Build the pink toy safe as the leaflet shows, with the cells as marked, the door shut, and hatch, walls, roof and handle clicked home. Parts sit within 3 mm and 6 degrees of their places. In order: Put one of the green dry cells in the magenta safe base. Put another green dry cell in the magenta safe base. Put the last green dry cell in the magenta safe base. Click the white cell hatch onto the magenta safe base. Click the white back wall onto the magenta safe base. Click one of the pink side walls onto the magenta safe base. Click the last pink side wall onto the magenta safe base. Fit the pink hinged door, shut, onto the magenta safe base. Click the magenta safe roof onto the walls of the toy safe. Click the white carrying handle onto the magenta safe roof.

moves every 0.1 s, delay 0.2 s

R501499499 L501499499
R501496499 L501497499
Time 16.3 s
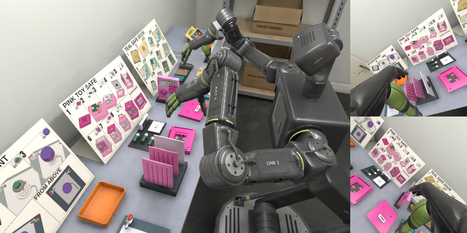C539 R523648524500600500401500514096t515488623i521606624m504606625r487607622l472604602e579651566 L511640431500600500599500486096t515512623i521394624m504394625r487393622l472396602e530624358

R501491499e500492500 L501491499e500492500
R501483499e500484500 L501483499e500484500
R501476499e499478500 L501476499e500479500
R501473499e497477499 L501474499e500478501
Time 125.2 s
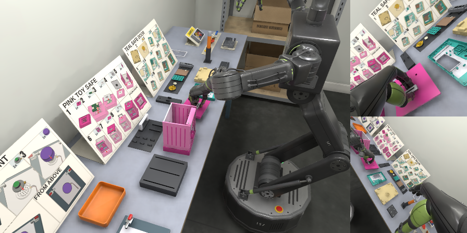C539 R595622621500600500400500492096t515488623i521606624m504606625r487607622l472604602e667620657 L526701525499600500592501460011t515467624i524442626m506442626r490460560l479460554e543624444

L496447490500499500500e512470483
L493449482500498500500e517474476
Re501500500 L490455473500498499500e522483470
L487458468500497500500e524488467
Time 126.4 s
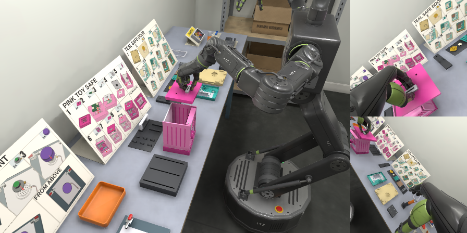C539 R595622620500600500400500492096t515488623i521606624m504606625r487607622l472604602e667620657 L512654487500600500596500471010t515467624i524442626m506442626r490459559l479459553e570610413

L486516464
L491523476499498501500
L496522488
L499515496
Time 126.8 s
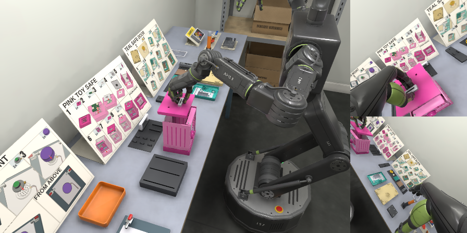C539 R595622620500600500400500492096t515488623i521606624m504606625r487607622l472604602e667620657 L505659469500600501597500476010t515467624i524442626m506442626r490459559l479459553e578617406

L501506500500500500500
L501501501
hold
hold
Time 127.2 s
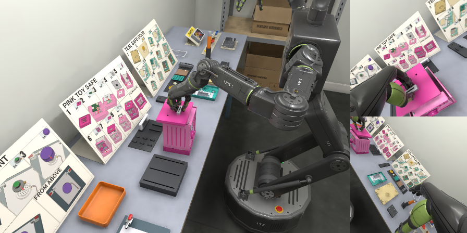C539 R595622620500600501400500492096t515488623i521606624m504606625r487607622l472604602e667620657 L504664467500600500597500477010t515467624i524442626m506442626r490459559l479459553e580619405

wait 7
L500499501
hold
hold
hold
L504501502502500499500
L507503504504499498500
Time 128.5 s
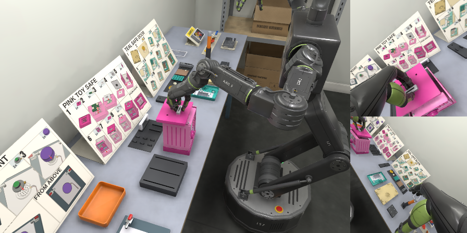C539 R595622620500600501400500492096t515488623i521606624m504606625r487607622l472604602e667620657 L504664467500600500597500477010t515467624i524442626m506442626r490459559l479459553e580619405

L508504504505499498500
L507504503504499498500
L505503503
L504501502501500500500
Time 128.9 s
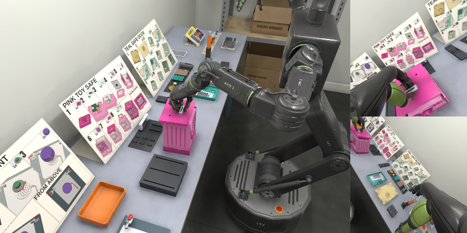C539 R595622620500600501400500492096t515488623i521606624m504606625r487607622l472604602e667620657 L506666469503600506597499478010t515467624i524442626m506442626r490459559l479459553e581620404

L503500502
L503499502
L503499501
L503499501
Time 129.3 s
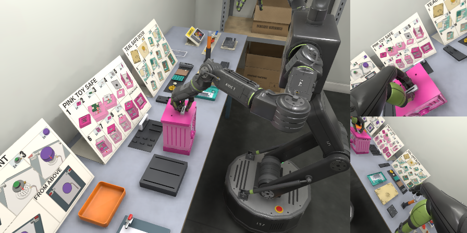C539 R595622620500600501400500492096t515488623i521606624m504606625r487607622l472604602e667620657 L508667470503600507597499478010t515467625i524442626m506442626r490459559l479459553e582620404

L502500501
L502500501499500501500
L502500501498500502500t500493498i500503499r499499499
L502501501498500502500
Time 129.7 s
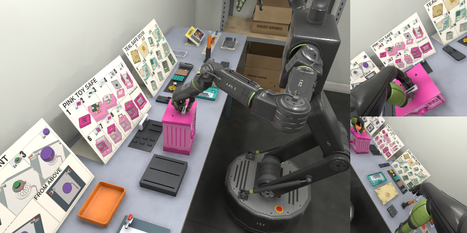C539 R595622620500600501400500492096t515488623i521606624m504606625r487607622l472604602e667620657 L508667471502600507598499478010t515467625i524442626m506442626r490459559l479459553e582620404

L501501501498500502500
L501501501498500502500
L501501501498500502500
hold
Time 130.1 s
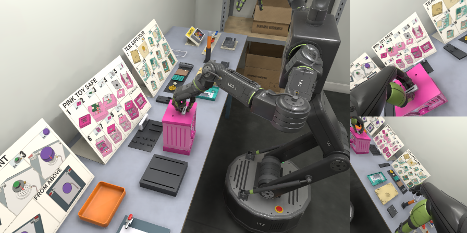C539 R595622620500600501400500492096t515488623i521606624m504606625r487607622l472604602e667620657 L509668471500600504598501478010t515467624i524442626m506442626r490458558l478459553e582620404

L500500500
hold
hold
hold
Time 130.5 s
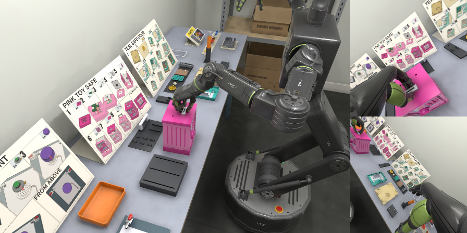C539 R595622620500600501400500492096t515488623i521606624m504606625r487607622l472604602e667620657 L508669471498600502598502478010t515467624i524442626m506442626r490458558l478459553e581620404

L501500500t501488496i499506498m500506497
L501502500t502482494i498509497m499509496
L500504500t502481493r500499499l500500499
L500504500t502481493i498509497m499509496r500499498
L500504500l500499499
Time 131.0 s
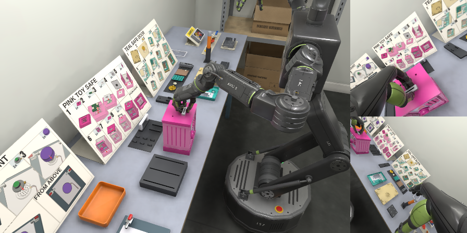C539 R595622620500600501400500492096t515488623i521606624m504606625r487607622l472604602e667620657 L509669471498600502598502478009t514466624i524442626m506442625r490458558l478459553e581620404

L500504500
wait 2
L500502499t501490497i499505498m500505498
L500499499t500501500i500501500m500501500
L500499500t500502500i500498500m500498500
L500498500t500504500i500496500m500496500
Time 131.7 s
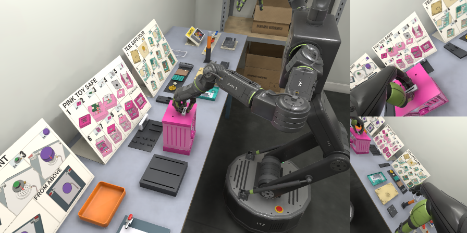C539 R595622620500600501400500492096t515488623i521606624m504606625r487607622l472604602e667620657 L509669471498600502598502478010t514467624i524442626m506442625r490457556l478458551e581621404

L501494500t500505500i500491500m500492500r500501502l500501501
L501489500t501505500i500493500r500502504l501502505
L500484500t501501500i500496500r500501503l500501504
L498480500m500499500r500503504l501502504
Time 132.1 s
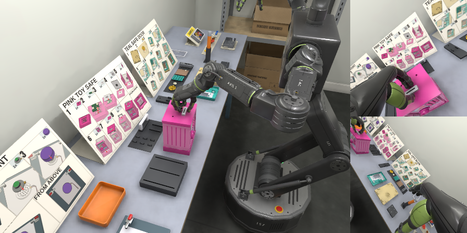C539 R595622620500600501400500492096t515488623i521606624m504606625r487607622l472604602e667620657 L509668471498600502598502478021t514472624i524436626m506436626r490458558l478459552e581620404

L491477504r500501505l501502503e492489506
L482478509499501500500l501501503
L469486515r500499503
L459499520499502500500
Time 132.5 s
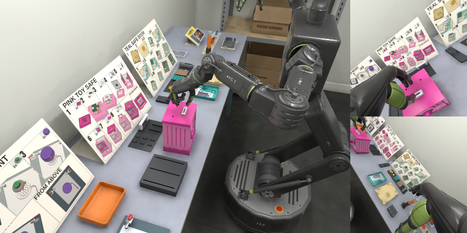C539 R595622620500600501400500492096t515488623i521606624m504606625r487607622l472604602e667620657 L506659472498600502597502478024t515472624i524434626m506434626r490460563l479462558e580618405

L455509522r500500501l500500501
L455515522500502500500i500501500r500500501e466489532
L457520520500502500500e468492534
L459523519
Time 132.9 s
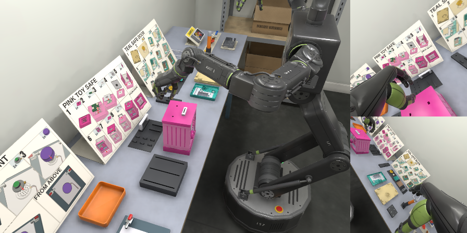C539 R595622620500600501400500492096t515488623i521606624m504606625r487607622l472604602e667620657 L488660480499600501597501475023t515472624i524434626m506434626r490460565l479461559e566611415

L461528518499501501500
L463531518499501501500
L468536515500501501500
L474540512500501501500
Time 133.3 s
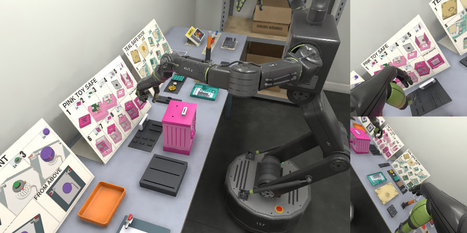C539 R595622620500600501400500492096t515488623i521606624m504606625r487607622l472604602e667620657 L470671489500600500596500473023t515472624i524435626m506434626r490460566l478461560e552610430

L485540507e488517522
L495536502
L500526499
L501516499
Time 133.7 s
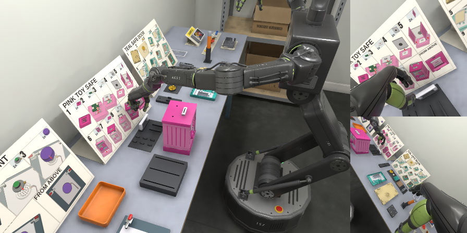C539 R595622621500600500400500492096t515488623i521606624m504606625r487607622l472604602e667620657 L460687493500600500596500472023t515472624i524435626m506434626r490460566l478461560e544618443

L501507499
L501502499500500500500
hold
hold
